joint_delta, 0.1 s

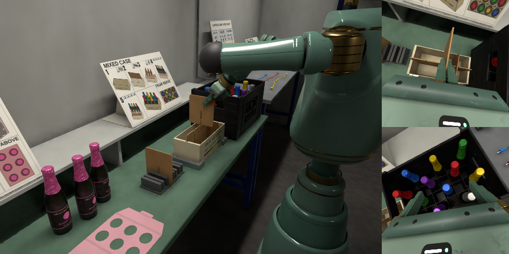R joints 47 69 -45 124 74 -98 -86, 485 -365 310, 58 -17 -79, -27 -96 0, 110. L joints 90 19 -106 108 68 -96 -51, 507 40 253, 64 1 -76, 1 -100 0, 2. Torso joints 402. Base. Camera 41 994 610, 45 -79 -41, -87 -50 1

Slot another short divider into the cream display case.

L480498491490468514503501 B500500500
